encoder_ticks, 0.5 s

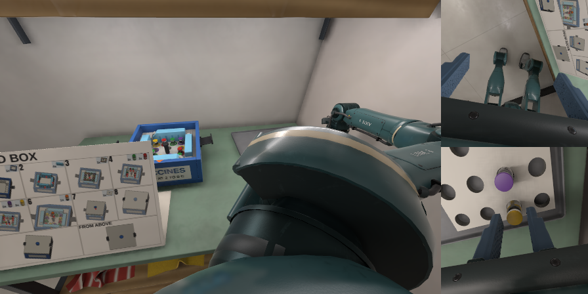R joints 92 137 -103 79 -91 78 -8, -30 -716 861, -2 -1 -100, -76 -65 2, 31. L joints 114 22 -78 76 108 -115 60, 469 103 1190, 0 0 -100, 0 -100 0, 110. Torso joints 369. Base. Head -59 38. Camera 74 -74 1310, 41 -68 -61, -86 -51 0
3098,3609,871,2946,1018,2937,1954,31,3340,2298,1164,2909,3273,740,2732,110,369,0,0,2048,1376,2478

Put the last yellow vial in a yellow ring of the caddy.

3104,3608,854,2945,1013,2922,1956,12,3340,2298,1164,2909,3273,740,2731,110,369,0,0,2048,1376,2478
